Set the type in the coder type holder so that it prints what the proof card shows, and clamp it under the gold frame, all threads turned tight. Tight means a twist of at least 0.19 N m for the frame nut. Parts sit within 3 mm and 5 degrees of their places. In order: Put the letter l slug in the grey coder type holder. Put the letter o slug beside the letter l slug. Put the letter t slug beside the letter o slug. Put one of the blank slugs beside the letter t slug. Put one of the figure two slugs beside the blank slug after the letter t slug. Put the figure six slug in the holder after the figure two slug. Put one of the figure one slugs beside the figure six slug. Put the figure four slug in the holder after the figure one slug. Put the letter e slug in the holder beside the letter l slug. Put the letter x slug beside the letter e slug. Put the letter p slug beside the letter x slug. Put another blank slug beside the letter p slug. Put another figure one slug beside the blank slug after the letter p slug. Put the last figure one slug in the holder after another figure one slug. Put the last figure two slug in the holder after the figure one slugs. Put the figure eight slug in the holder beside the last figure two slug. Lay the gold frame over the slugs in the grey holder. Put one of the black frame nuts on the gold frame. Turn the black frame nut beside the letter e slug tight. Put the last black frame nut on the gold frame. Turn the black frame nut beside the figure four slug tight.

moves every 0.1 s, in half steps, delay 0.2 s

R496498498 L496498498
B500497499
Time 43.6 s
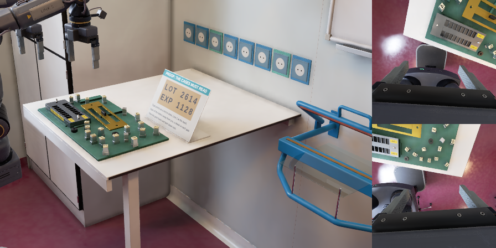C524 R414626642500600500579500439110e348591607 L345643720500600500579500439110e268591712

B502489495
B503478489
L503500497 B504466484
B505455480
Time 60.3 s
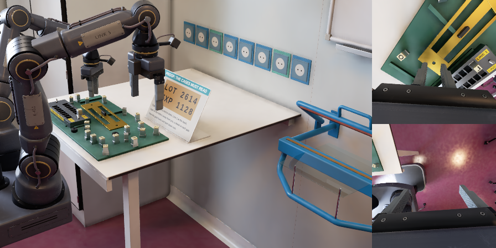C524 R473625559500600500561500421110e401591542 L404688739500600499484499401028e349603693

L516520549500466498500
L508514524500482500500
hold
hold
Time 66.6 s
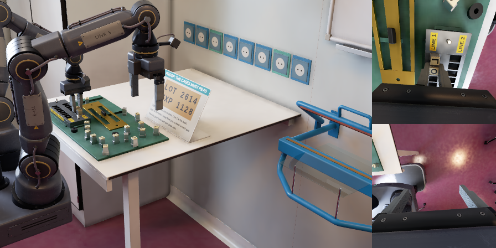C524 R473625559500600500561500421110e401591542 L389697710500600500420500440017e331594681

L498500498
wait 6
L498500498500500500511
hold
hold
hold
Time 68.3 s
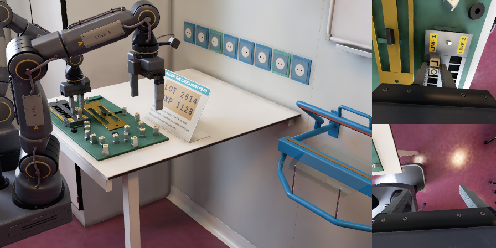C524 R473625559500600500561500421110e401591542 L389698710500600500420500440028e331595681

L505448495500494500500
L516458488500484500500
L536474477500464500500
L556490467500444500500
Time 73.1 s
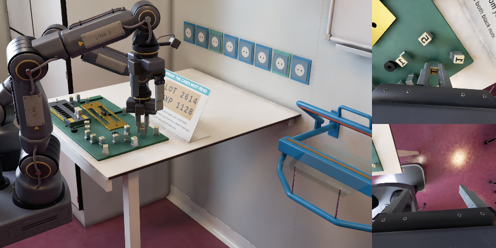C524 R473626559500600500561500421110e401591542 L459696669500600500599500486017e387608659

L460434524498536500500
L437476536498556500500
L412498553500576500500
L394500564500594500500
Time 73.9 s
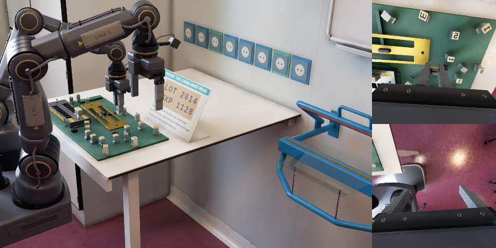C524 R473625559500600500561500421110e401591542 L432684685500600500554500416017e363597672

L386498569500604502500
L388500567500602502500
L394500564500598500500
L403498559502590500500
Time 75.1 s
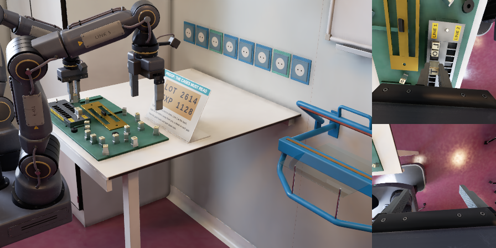C524 R473625559500600500561500421110e401591542 L386685714500600500420500439017e325593677

L498542500
L498528500
L498512500
hold
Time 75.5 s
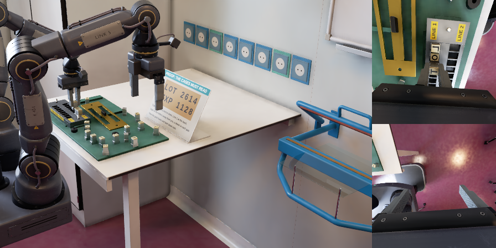C524 R473625559500600500561500421110e401591542 L386693714500600499420499440017e328594679

L498500498
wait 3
L500502500
L500506500
L498510500
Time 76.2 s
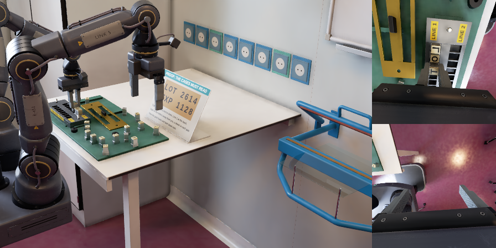C524 R473625559500600500561500421110e401591542 L386694714500600500420500440017e329594680

L496510497
L498510498
L498510500
L498510500
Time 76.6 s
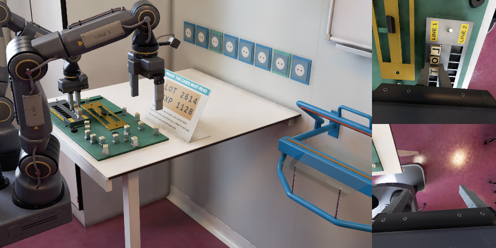C524 R473625559500600500561500421110e401591542 L386696714500600500420500440017e330594681

hold
hold
hold
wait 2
L498500498
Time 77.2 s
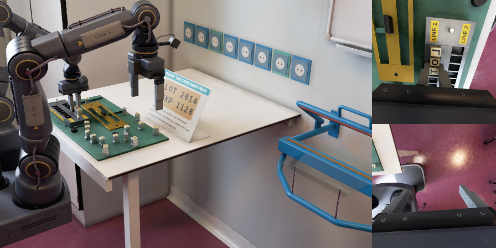C524 R473625559500600500561500421110e401591542 L386698714500600500420500440017e330595681

hold
hold
L498500498500500500511
hold
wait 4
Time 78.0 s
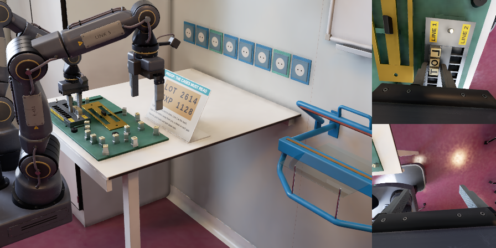C524 R473625559500600500561500421110e401591542 L386698714500600500420500440028e330595681

L498476500
L500454500
L508448501502496498500
L518458501500490500500
L540476504500478500500
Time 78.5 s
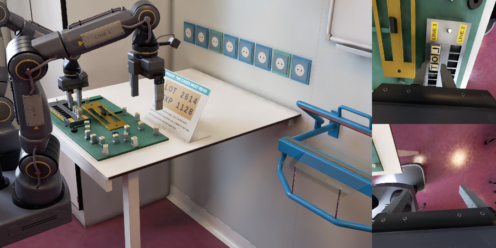C524 R473625559500600500561500421110e401591542 L386691714500600500421500439028e328594679

L562492508500468500500
L589498512500454500500
L607500515500444500500
L617500517500438500500
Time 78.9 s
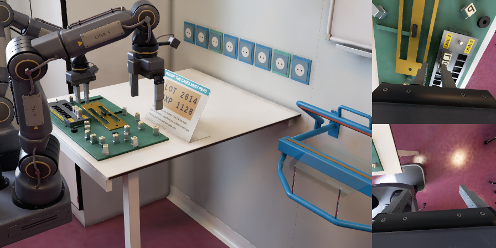C524 R473625559500600500561500421110e401591542 L396688715500600500433500426028e332594681

L617502517500438498500
L609508514500442498500
L595516511502448500500e593536503
L575520510502458500500e579534499
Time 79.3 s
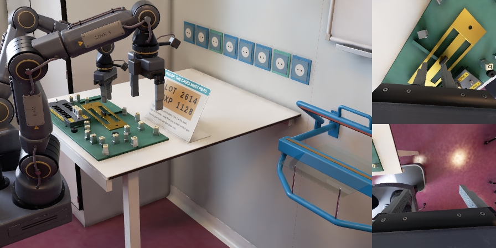C524 R473626559500600500561500421110e401591542 L423689719500600500475500403028e357602687

L547520508500472498500
L523514506
L506504501500496498500
hold
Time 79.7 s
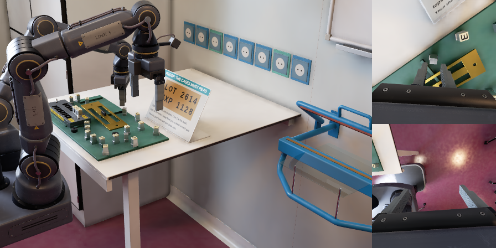C524 R473626559500600500561500421110e401591542 L435693721499600500497500400028e369607688

hold
hold
L498504502
L498508502
L498512500500502500500
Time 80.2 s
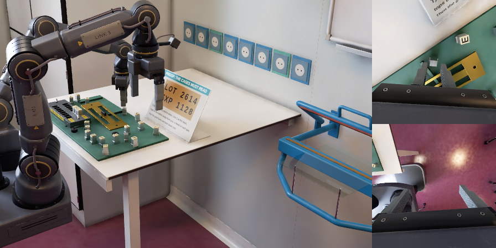C524 R473625559500600500561500421110e401591542 L435693721500600500497500400028e369607688

L498510500
L498510500
L498510500
L498512500
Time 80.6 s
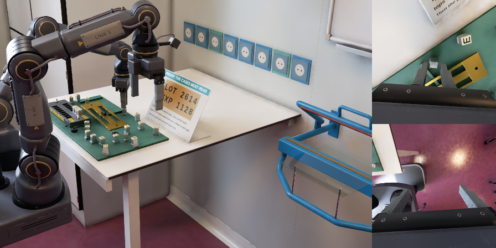C524 R473625559500600500561500421110e401591542 L435695721500600500496500400028e370608688

L498510500
L498510500
L498510500
L498512500
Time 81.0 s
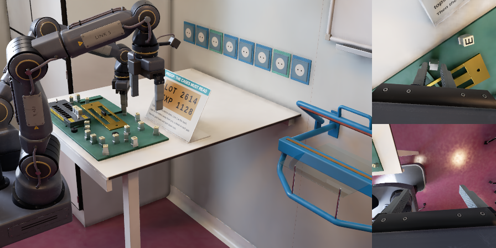C524 R473625559500600500561500421110e401591542 L435697721500600500496500400028e370609688

L498512500
L498510500
hold
hold
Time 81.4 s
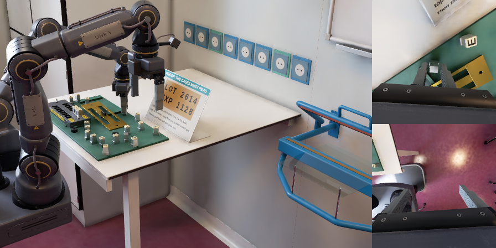C524 R473625559500600500561500421110e401591542 L435700721500600500496500400028e371610689

L498500500
hold
L496500497500500500482
hold
L498498500
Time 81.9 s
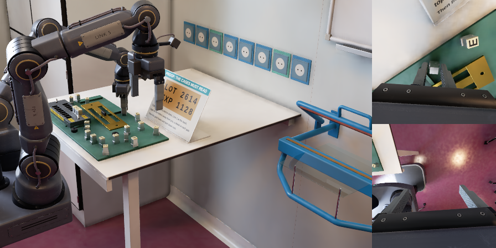C524 R473625559500600500561500421110e401591542 L435701721500600500496500400028e371610689

hold
hold
hold
L498474500
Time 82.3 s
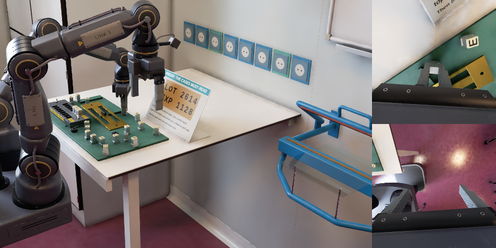C524 R473625559500600500561500421110e401591542 L435701721500600500496500400017e371610689

L496448499
L490418498500504498500
L480406499500510500500
L458428497500520500500
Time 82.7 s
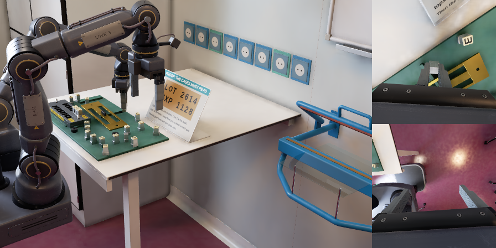C524 R473626559500600500561500421110e401591542 L435692721500600500495500400017e368607687

L436466496500530500500
L408490495500542500500
L388496494500552502500
L382498493500556500500
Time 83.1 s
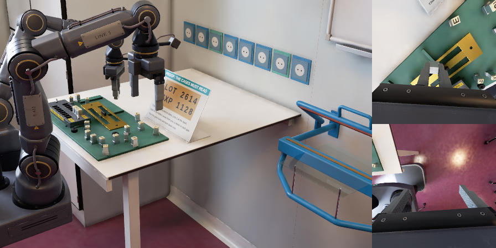C524 R473626559500600500561500421110e401591542 L425682720500600501479501402017e360602686

L384498493500556500500
L389500494500552502500
L396500493500550502500
L418498495500540502500
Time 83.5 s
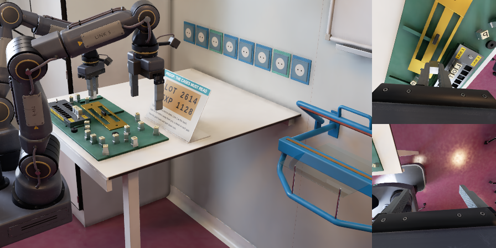C524 R473625559500600500561500421110e401591542 L401682719501600501442501418017e339596683

L438498496500530500500
L458498497500518500500
L474502498500512500500
L484514499
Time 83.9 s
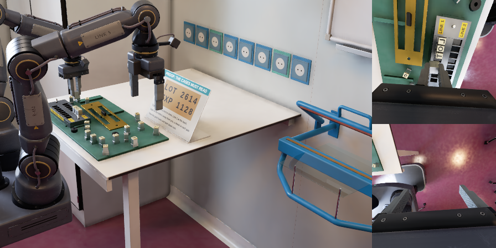C524 R473625559500600500561500421110e401591542 L385682718501600500422501437017e324593677

L492528499500504502500
L496542499
L498548500
L498542500
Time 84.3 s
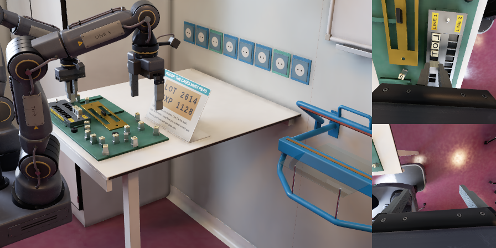C524 R473625559500600500561500421110e401591542 L383687718500600500420500440017e325594678

L498528500
L498514498
hold
hold
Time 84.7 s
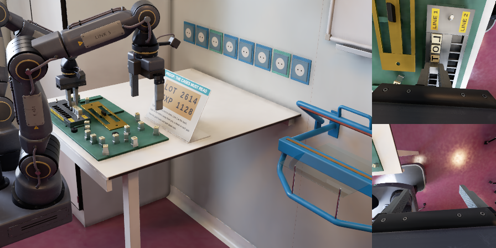C524 R473625559500600500561500421110e401591542 L383694718500600500420500440017e328594680

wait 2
L498500500
L500504500500500498500
L498508500
L498510500
L498512500
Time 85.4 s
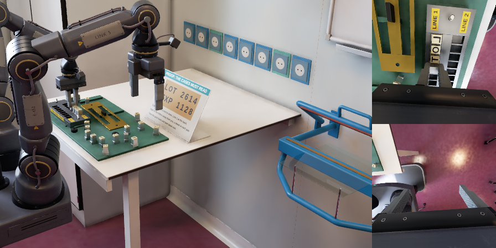C524 R473625559500600500561500421110e401591542 L383695718500600500420501440017e328594680

L498512500
L498510500
hold
hold
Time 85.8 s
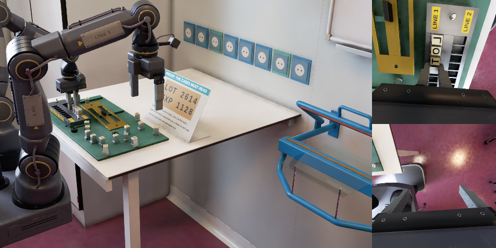C524 R473625559500600500561500421110e401591542 L383698718500600500420500440017e329595681

L498500498500500500511
hold
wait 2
L498500500
hold
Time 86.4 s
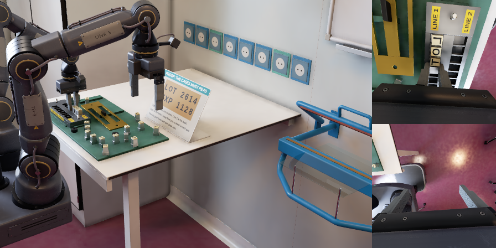C524 R473625559500600500561500421110e401591542 L383698718500600500420500440028e329595681

hold
hold
L498476500
L498452498500498500500
L504446490500494500500
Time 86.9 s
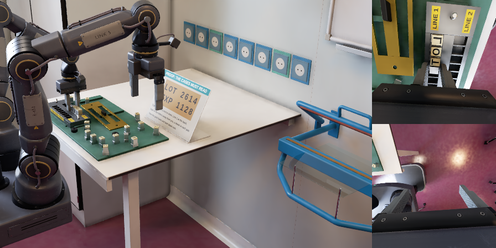C524 R473625559500600500561500421110e401591542 L383698718500600500420500440028e330595682

L509458479500488500500
L521476461500474500500
L534490439500460500500
L548498415500444500500
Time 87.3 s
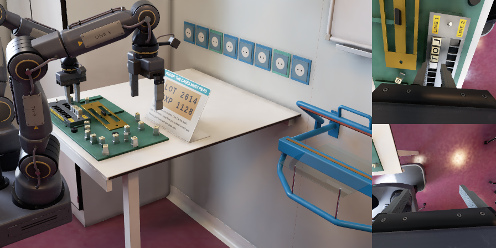C524 R473625559500600500561500421110e401591542 L385688714500600500427500432028e325593677

L559500396500432500500
L562500391500426500500
L565500385498422500500
L565498387498422498500
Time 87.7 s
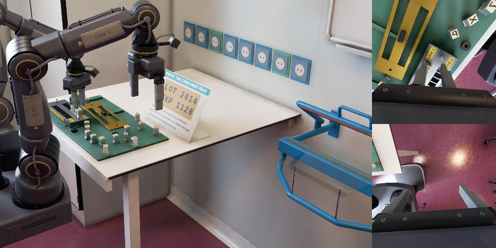C524 R473625559500600500561500421110e401591542 L397688694500600501464501407028e330593676

L565498389498424498500
L565498389500424500500
L565502387498424500500
L560508392498428498500e573500459
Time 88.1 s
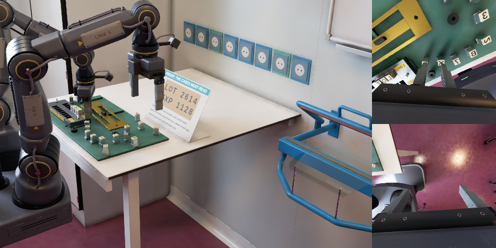C524 R473625559500600500561500421110e401591542 L411688671500600501518501402028e342592674

L554516403498434498500
L540520429500450500500
L526522452500466500500
L514514476498482498500
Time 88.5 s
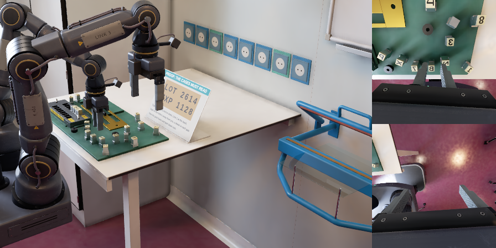C524 R473626559500600500561500421110e401591542 L422691651499600501559501419028e356593666

L503504492498494498500
hold
hold
hold
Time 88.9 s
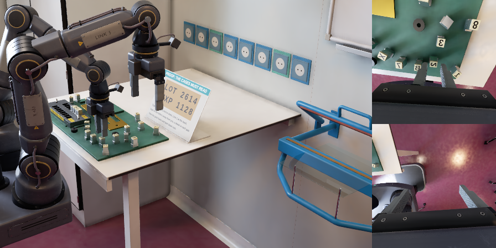C524 R473626559500600500561500421110e401591542 L424693648500600500566500425028e359593664

hold
L496498501
hold
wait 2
L498520500
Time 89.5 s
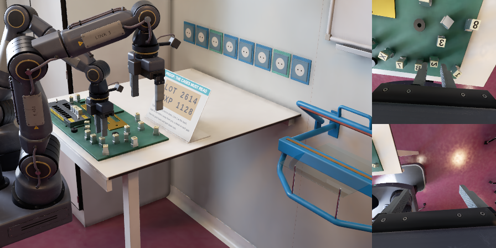C524 R473626559500600500561500421110e401591542 L424692648500600500565500424028e359593664

L498542500
L498544502
L498528502
L496514499
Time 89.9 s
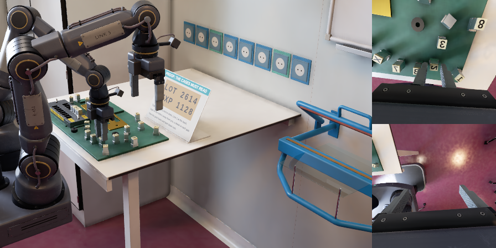C524 R473626559500600500561500421110e401591542 L424699648500600500565500424028e362594664

L496504499
hold
L498498500500500500482
hold
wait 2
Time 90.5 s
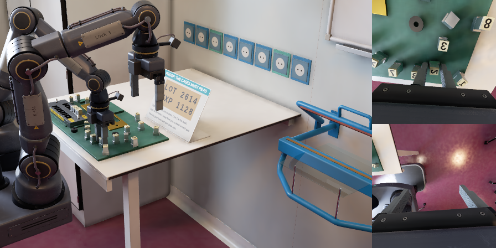C524 R473626559500600500561500421110e401591542 L424701648500600500565500424028e364595663

hold
hold
hold
hold
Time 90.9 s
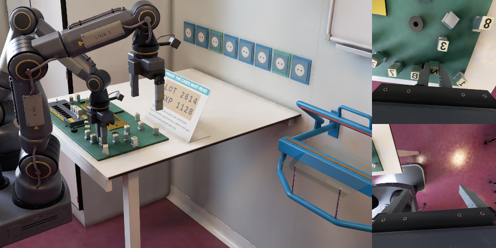C524 R473626559500600500561500421110e401591542 L424701648500600500565500424017e364595663

L498474502
L498448502
L496422499
L496412501500502500500
L487440516500510500500
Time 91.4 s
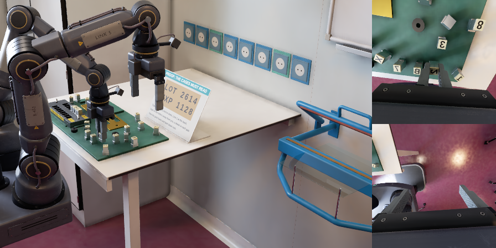C524 R473626559500600500561500421110e401591542 L424692648500600500565500424017e358593664

L476476537500522500500
L459498564500538500500
L448500583500552500500
L440500596500560500500
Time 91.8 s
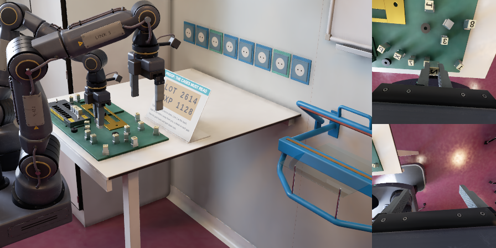C524 R473626559500600500561500421110e401591542 L420684655500600500553500415017e350592668

L435500601502564500500
L434500605502566500500
L434498605502568500500
L434498605500568502500
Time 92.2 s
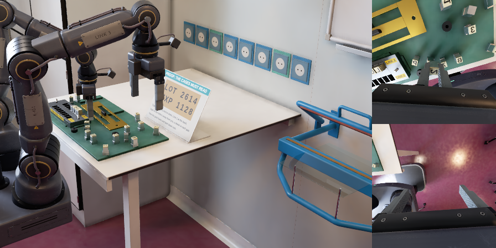C524 R473626559500600500561500421110e401591542 L409684673501600500517500401017e340592673

L435498603500568500500
L437500603502568500500
L437500603502566500500
L440498598502562500500
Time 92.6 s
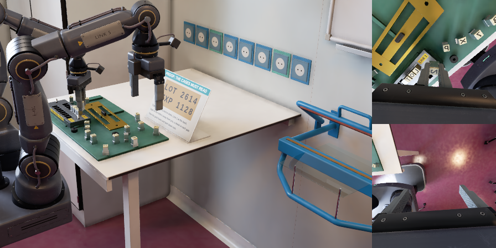C524 R473625559500600500561500421110e401591542 L394684698501600499463500407017e327592675

L443498588502558500500
L454498572502548500500
L467498553500536500500
L478500535500524500500
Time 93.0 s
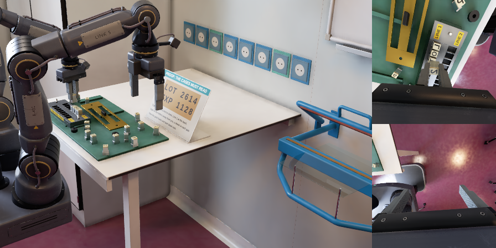C524 R473625559500600500561500421110e401591542 L383684716500600500429500429017e324593676

L484500522502516500500
L490504511502508500500
L495512505500504500500
L498532502500502500500
